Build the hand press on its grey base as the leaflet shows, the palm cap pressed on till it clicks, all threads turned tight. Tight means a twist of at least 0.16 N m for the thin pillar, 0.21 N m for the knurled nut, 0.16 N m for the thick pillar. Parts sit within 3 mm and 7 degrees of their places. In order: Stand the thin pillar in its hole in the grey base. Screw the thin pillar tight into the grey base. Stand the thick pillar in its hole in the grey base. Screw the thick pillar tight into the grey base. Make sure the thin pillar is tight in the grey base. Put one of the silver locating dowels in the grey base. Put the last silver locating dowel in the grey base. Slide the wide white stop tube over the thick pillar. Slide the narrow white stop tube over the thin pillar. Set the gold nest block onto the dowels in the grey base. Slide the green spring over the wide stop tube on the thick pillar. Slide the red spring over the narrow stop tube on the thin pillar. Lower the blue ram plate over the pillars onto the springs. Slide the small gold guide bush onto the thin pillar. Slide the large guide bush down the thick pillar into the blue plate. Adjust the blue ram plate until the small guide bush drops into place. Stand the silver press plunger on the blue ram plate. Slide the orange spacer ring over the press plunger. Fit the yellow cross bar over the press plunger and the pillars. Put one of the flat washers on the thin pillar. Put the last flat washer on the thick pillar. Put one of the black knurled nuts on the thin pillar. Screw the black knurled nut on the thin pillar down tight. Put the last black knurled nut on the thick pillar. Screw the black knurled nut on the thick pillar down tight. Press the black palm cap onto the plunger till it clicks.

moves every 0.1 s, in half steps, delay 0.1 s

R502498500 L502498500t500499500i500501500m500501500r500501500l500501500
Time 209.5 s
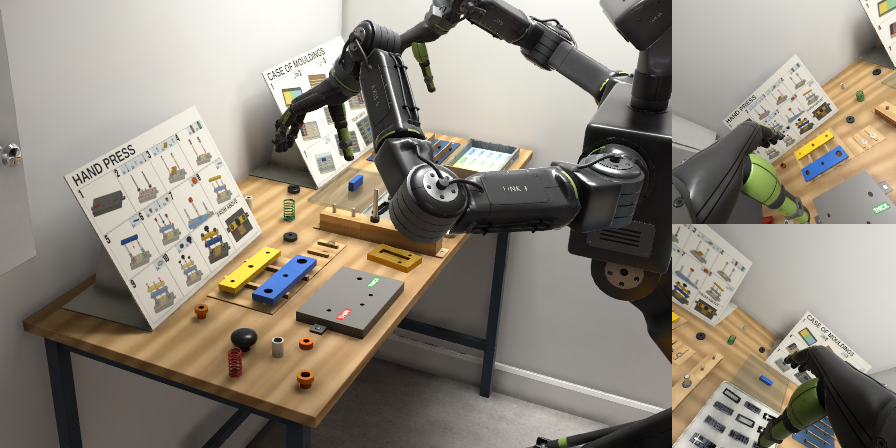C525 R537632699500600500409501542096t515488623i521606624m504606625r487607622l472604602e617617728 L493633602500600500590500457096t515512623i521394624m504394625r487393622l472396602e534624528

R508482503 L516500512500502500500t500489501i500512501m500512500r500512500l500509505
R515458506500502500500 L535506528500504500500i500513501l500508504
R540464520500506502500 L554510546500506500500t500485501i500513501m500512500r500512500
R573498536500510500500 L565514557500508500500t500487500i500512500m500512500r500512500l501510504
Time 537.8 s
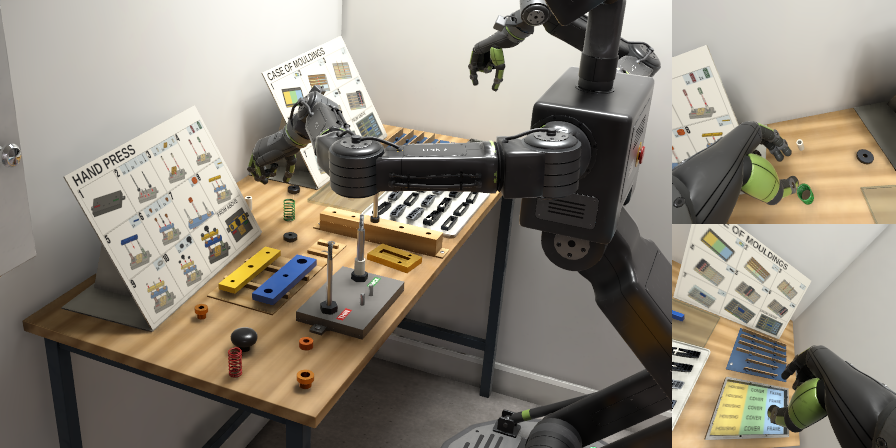C525 R590649762500600499430501572026t515518625i515576626m507544574r490540566l479539560e676634753 L467684689507594533598499482029t515475625i524431625m506431625r490460566l478461559e511638597

L438536528e513516565
L469538510e508512536
L488526499e504512513
L496510497
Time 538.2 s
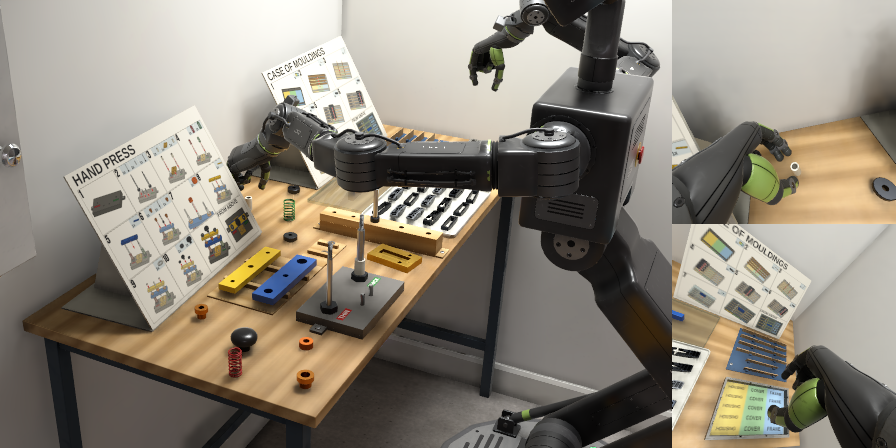C525 R590649763500600499430501572026t515518625i515576626m507544574r490540566l479539560e676634753 L456692695506594533598500481029t515475625i524431625m506431625r490460566l478461559e513641606

hold
hold
hold
L499506503
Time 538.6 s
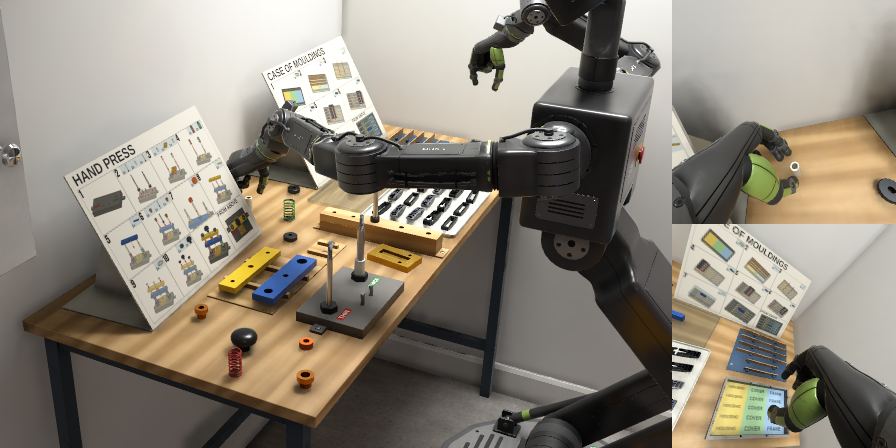C525 R590649762500600499430501571026t515518625i515576626m507544574r490540566l479539560e676634753 L455693695506594534598500482029t515475625i524431625m506431625r490460566l478461559e513641606

L497516508
L497526508
L498532505
L498530501
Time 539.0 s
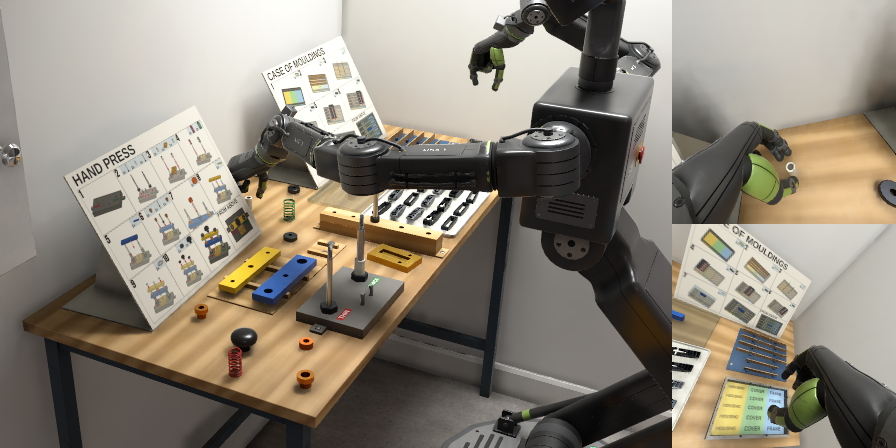C525 R590649762500600499430501572026t515518625i515576626m507544574r490540566l479539560e676634753 L455699697506594534598500482029t515475625i524431625m506431625r490460566l478461559e515644609

L499522498
L501510497
hold
hold
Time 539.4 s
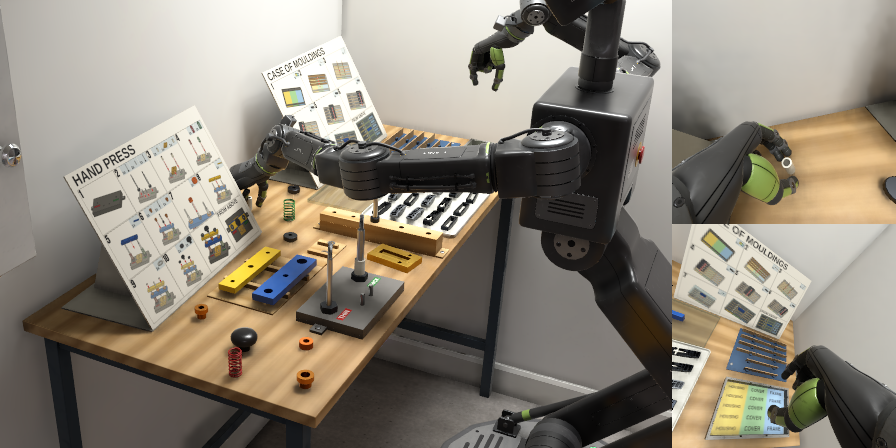C525 R590649762500600499430501571026t515518625i515576626m507544574r490540566l479539560e676634753 L455702697506594534598500482029t515475625i524431625m506431625r490460566l478461559e515646610

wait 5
Lt500494500i500504500m500505500
hold
Lm500505500
Lt500495500i500504500m500505500
Lt499496500m500505500
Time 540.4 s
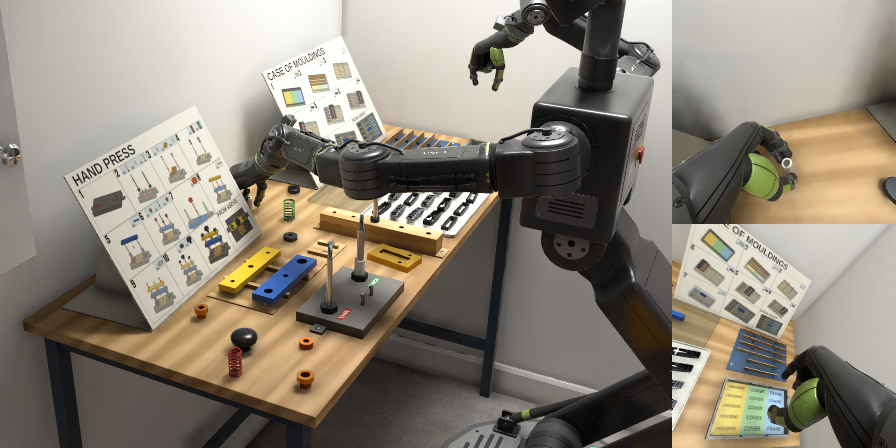C525 R590649762500600499430501571026t515518625i515576626m507544574r490540566l479539560e676634753 L455702697506594534598500482019t516470625i524435625m506436625r490460566l478461559e515646610

Lt499495500i500504500m500505500
Lt500495500i500504500m500505500
Lt500495500i500504500m500505500
Lt500498499i500499500m500501499
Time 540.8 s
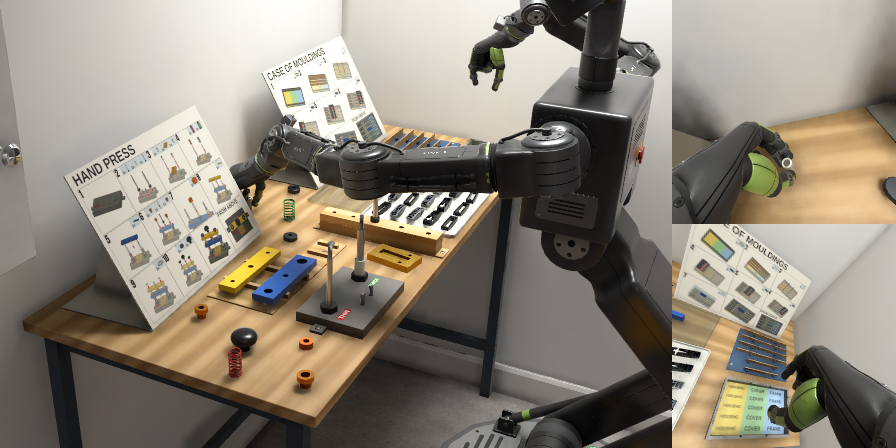C525 R590649762500600499430501571026t515518625i515576626m507544574r490540566l479539560e676634753 L455702697506594534598500482010t515465625i524439625m506441626r490460566l478461559e515646610

Lt501494497i499501499m500502498r500500499l501500499
Lt501490497i499503499m500503498r500500497l501500497
Li499505499
Lt500493498r500500497
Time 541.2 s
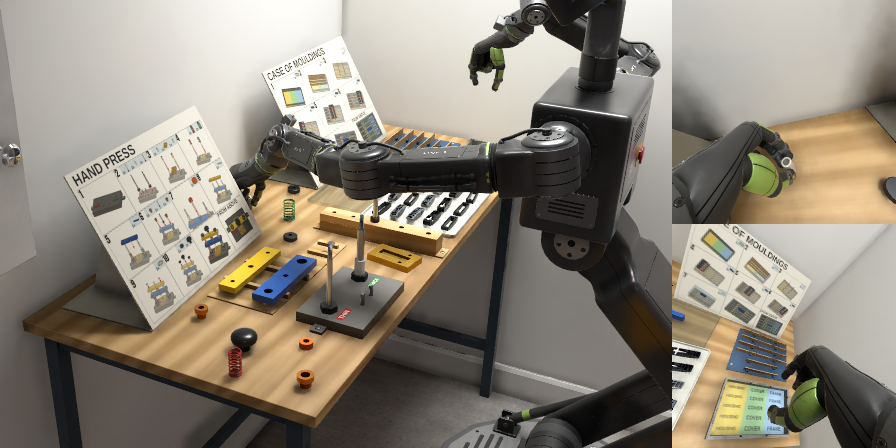C525 R590649762500600499430501571026t515518625i515576626m507544574r490540566l479539560e676634753 L455702697506594534598500482009t515463624i524438625m506441625r490460564l479461558e515646610

Lm500504498r500500497l501500498
Ll501499498
Lr500500497l500499498
Lr500500497l500500498
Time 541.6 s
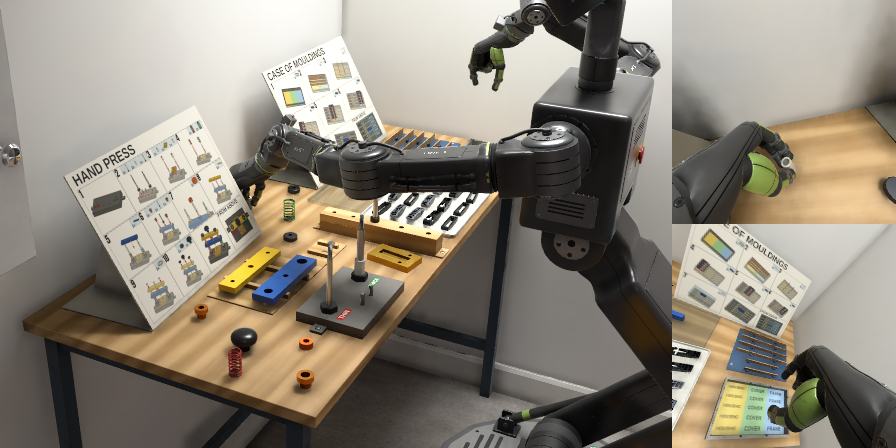C525 R590649762500600499430501571026t515518625i515576626m507544574r490540566l479539560e676634753 L455702697506594534598500482008t515464624i523439625m506442625r490460560l479460555e515646610

L501492497
L501480497r500499497l500499498
L506468495
L517462490
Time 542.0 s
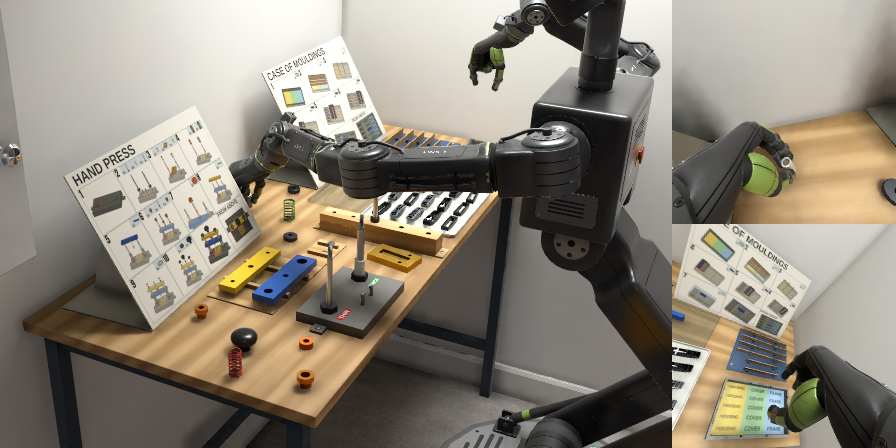C525 R590649762500600499430501571026t515518625i515576626m507544574r490540566l479539560e676634753 L455698697506594534598500482008t515464624i523439625m506442625r490459557l479459552e515645609

L541460478r499499499l500499499
L569460463e480474425
L581460441
L575458422r500498499l500500499
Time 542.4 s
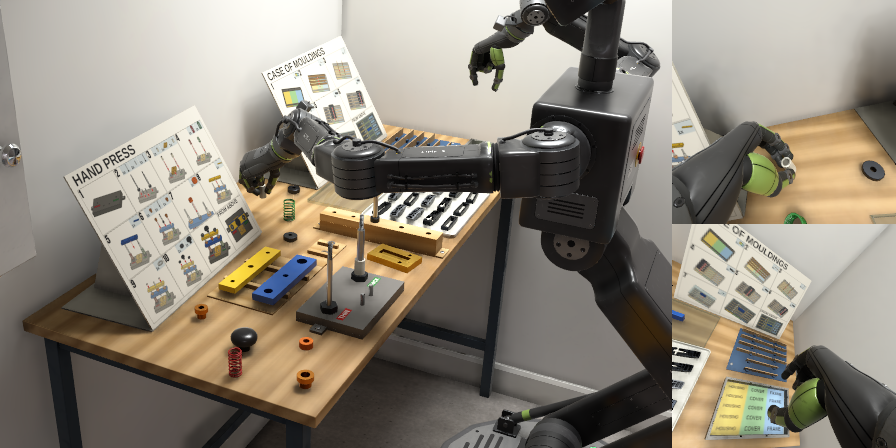C525 R590649762500600499430501571026t515518625i515576626m507544574r490540566l479539560e676634753 L467690690505594534598501482008t515464624i523439625m506442625r490458556l478458551e511640594

L558456403
L538458391
L529460384e513476389
L523460382e522474389
